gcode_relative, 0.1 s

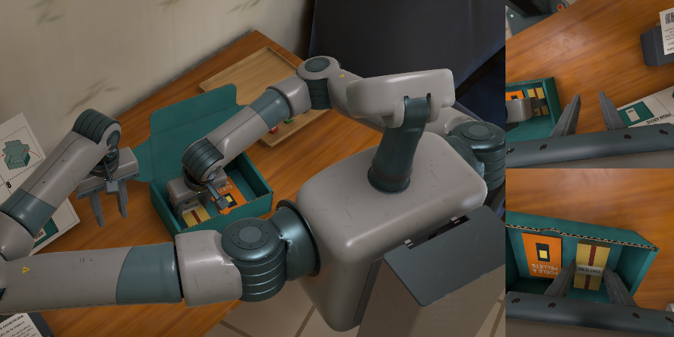R 486 158 24, 26 0 -97, -1 100 0, 57. L 441 362 183, 0 0 -100, 0 100 0, 40. Base. Camera -455 596 1420, 54 -35 -77, -49 -87 5

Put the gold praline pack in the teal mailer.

T1 G91 G1 X0.5 Y0.1 Z-0.6 A0.0 B0.0 C0.0 S72.1
